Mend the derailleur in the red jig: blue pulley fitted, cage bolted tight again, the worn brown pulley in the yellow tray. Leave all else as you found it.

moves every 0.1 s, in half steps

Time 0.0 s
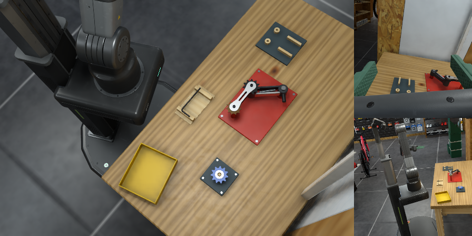C569 R513700452576507436439474425110e444629433

R501500497500500500460
R502502487504500503460
R505508475512500505460
R510512454520502508460
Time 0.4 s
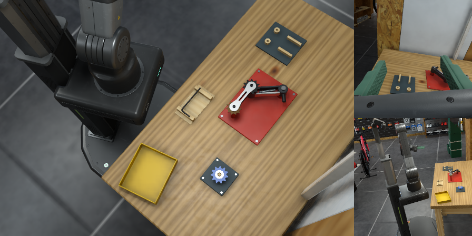C569 R514701448576513436440477424070e444628431

R515518438526502511460
R516522426532504513460
R517524424532504515477
R517524424533506516500
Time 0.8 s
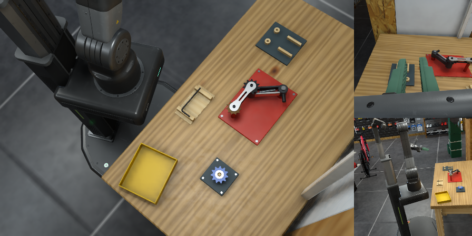C569 R518706432572535439439489422018e442622416

R516524422535506515500
R517522421535506515500
R517522421533508516500
R517524424532510517500
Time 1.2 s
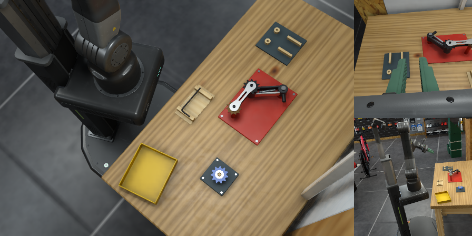C569 R521712415562558448435502424018e437619399

R517524424532510517500
R518524423532512517500
R517524421530512518500
R517524424528512519500
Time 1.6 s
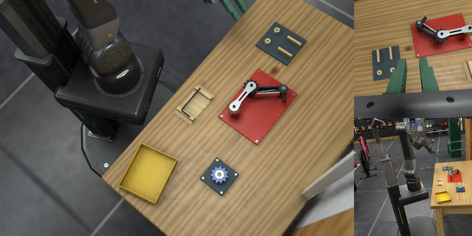C569 R525717398549577459428509432018e431619391

R517522424528514519500
R518524423528514519500
R520524422528514519500
R519526420526516520500
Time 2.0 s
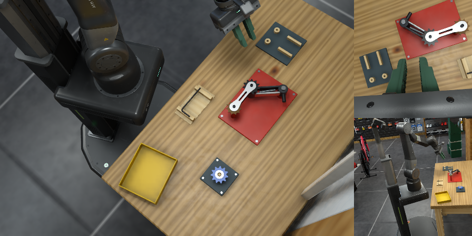C569 R529722381533590473419513442018e433619391

R518532418525516523500
R517540425524516524500
R514544441524516524500
R508546460524516524500
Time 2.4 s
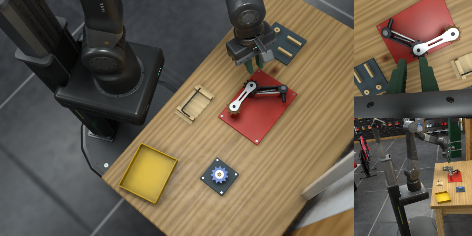C569 R533731367514598489411508455018e448620390

R505546475521516523500
R502542487517512520500
R501538497512510514500
R498526501506534508500
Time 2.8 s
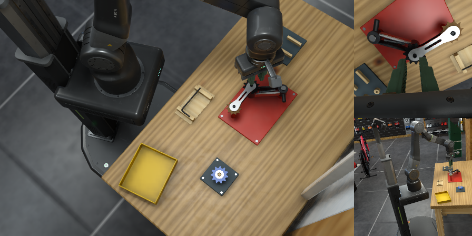C569 R533741364501600500406501466018e463624387

R498512501502576504500
R497504499500602500500
R497502499500608500500
R498502501500608500500
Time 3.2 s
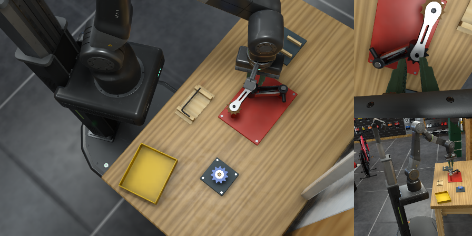C569 R533742364500600500408500540018e465625387

R498502501500608500500
R498504501500610500500
R498504501500610500500
R498502501500608500500
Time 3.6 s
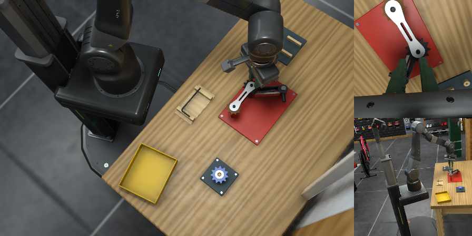C569 R533743364500600500468500595018e466625387

R497502499500608500500
R497504499500610500500
R498504501500610500500
R498502501500608500500
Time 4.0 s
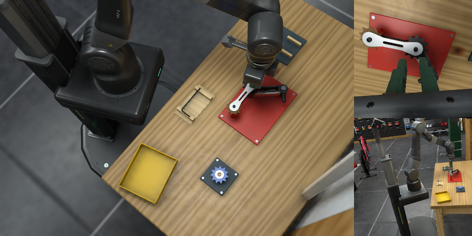C569 R533744364500600500548500588018e466625387

R498502501500608500500
R499502498500580500500
R499502498500536500500
hold
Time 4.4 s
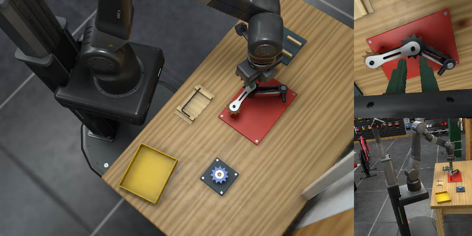C569 R533744364500600500583500556018e467625387

R498498501
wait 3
R496498502
hold
R497498499
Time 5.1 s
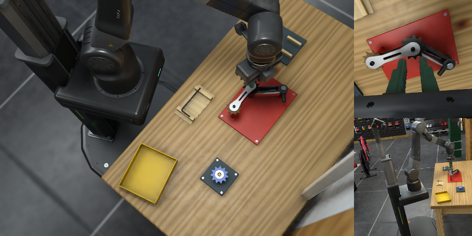C569 R533744364500600500582500557018e467625387

hold
hold
R496514505
R495528507
R494534510
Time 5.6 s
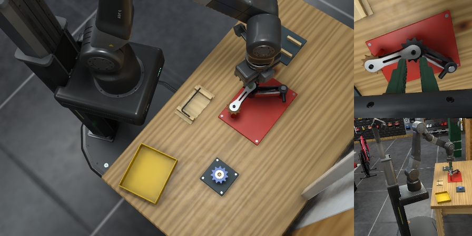C569 R533747365500600500582500557018e468626387

R496532509
R495526507
R496518502
R498508501
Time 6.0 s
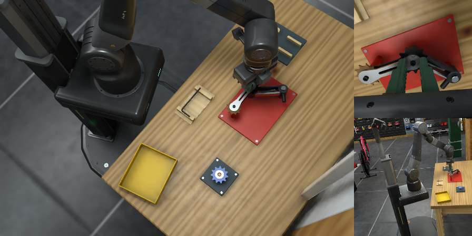C569 R532753366500600500582500557018e472627387

hold
hold
R497500499500500500482
hold
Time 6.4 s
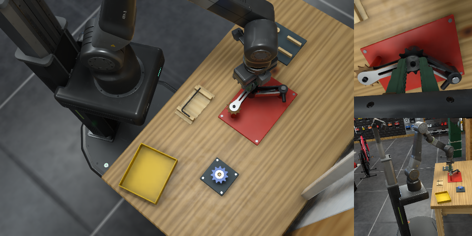C569 R532753366500600500582500557015e472627387

hold
hold
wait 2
R500498500500462500500
R500498500500424500500
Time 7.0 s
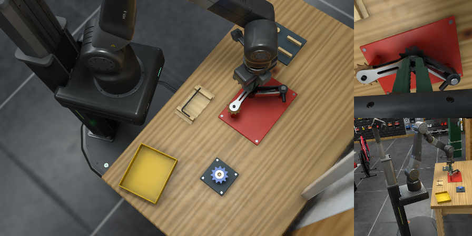C569 R532754366500600500575500566007e473627387

R498498501500410500500
R498498501500408500500
R498498501500408500500
R498498501502408499500
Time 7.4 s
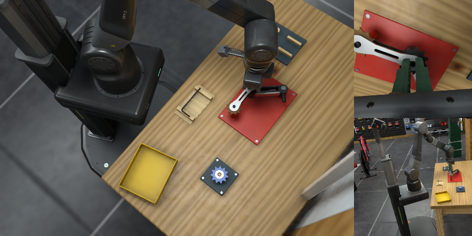C569 R532753366499600500516500599007e473627387

R498498501502410499500
R497498499500416500510
R497498499499446498508
hold
